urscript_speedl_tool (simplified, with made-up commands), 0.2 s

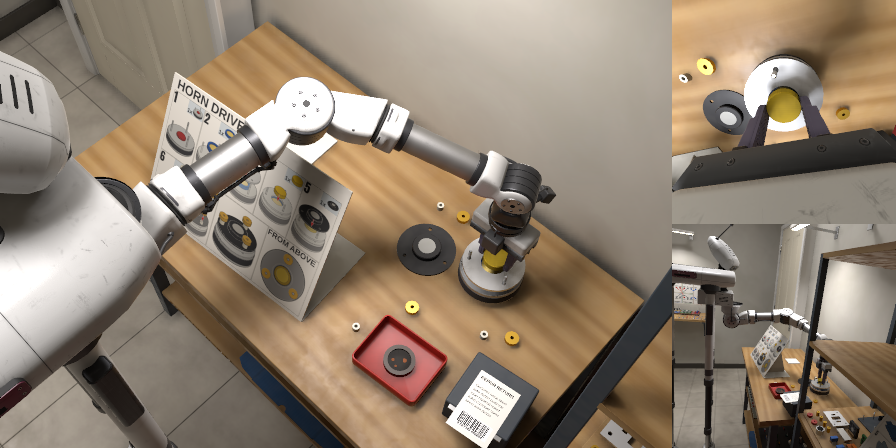R 275 1306 728, 0 100 1, 74 1 -67, 45. Base. Camera 2195, -1 85 52, 100 1 0

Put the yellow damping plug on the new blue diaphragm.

speedl(in_tool([-0.001, 0.001, 0.039, 0.00, 0.00, 0.00]), a=5)
rq_move(162)
set_base([0.000, 0.000, 0.00])
